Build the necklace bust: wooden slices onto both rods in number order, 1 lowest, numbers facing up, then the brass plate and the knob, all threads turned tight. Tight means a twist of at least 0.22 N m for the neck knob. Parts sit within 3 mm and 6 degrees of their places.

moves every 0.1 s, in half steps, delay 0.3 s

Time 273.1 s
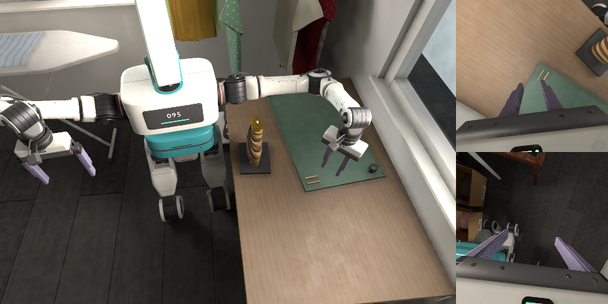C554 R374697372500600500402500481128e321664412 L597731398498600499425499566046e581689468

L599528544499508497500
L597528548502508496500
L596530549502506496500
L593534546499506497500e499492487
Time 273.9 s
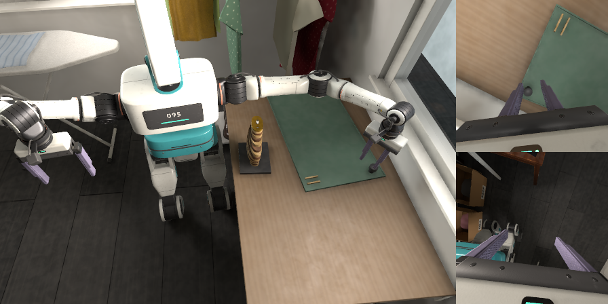C554 R374697372500600500402500481128e321664412 L635745415499600499431499572046e581689465

L515518500e502504486
L505506498
hold
L500500500500500500500
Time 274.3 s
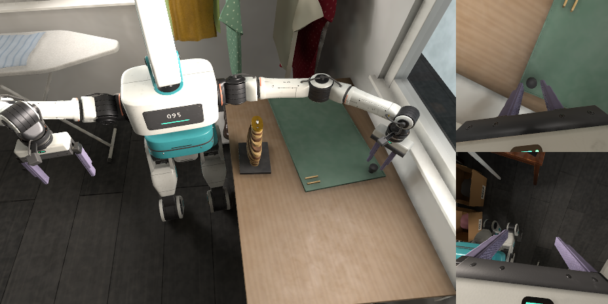C554 R374697372500600500402500481128e321664412 L643753418500600500431500573046e581689460

hold
hold
L500512500
L502524501
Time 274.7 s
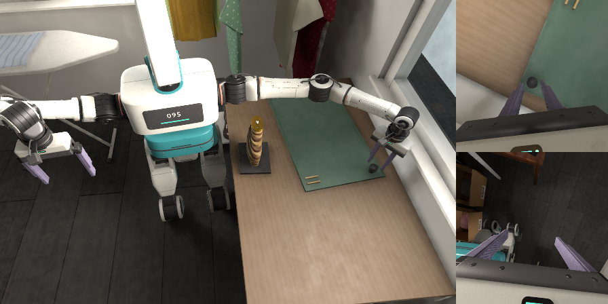C554 R374697372500600500402500481128e321664412 L643753418500600500431500573046e581689460

L502530501
L500528500
L501524498
L500520500
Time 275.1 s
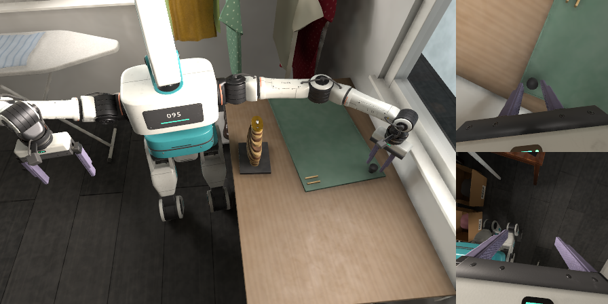C554 R374697372500600500402500481128e321664412 L643758418500600500431500573046e581691460

L500512500
L500504500
hold
L500500500500500500472
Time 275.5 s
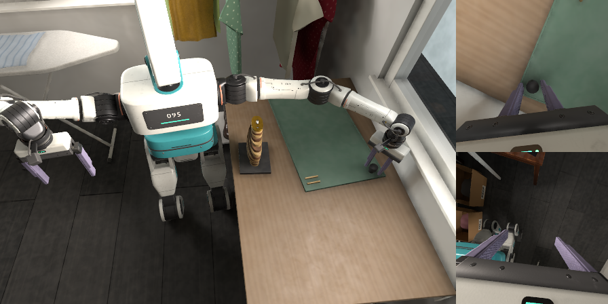C554 R374697372500600500402500481128e321664412 L643761418500600500431500573046e581692460

L500500500
hold
hold
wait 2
L500496500
